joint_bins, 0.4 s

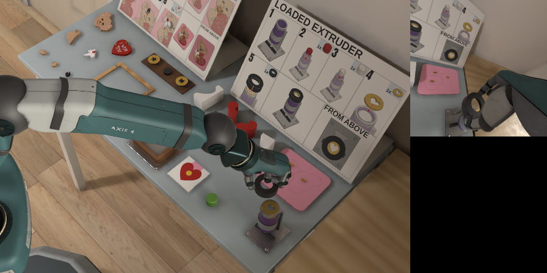R joints 12 24 88 31 0, 677 -120 168, 0 0 -100, 98 -22 0, 30, tips 15 16 124, 15 77 125, 6 44 64. Torso joints 476. Base. Camera 382 -665 1140, 17 58 -80, 96 -27 1

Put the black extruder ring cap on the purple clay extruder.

138 132 122 132 128 39 128 128 128 128 128 128 128 128 128 128 128 128 128
